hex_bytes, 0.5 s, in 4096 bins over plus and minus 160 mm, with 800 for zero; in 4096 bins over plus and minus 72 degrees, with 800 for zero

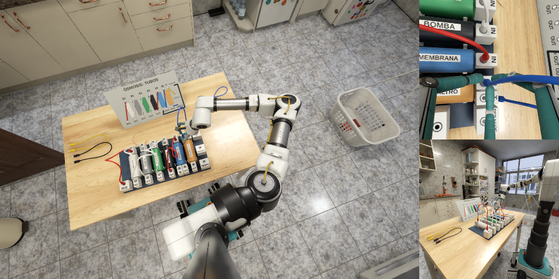R -159 1006 417, -42 90 12, 22 -3 98, 13, tips 0 -18 199, 11 4 198, -8 6 198. Base. Camera 1121, 0 93 36, 100 0 0

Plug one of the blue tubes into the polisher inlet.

80D7F380182B5E07FCEF480083A80280081C80F7E680481E7FD8047FF
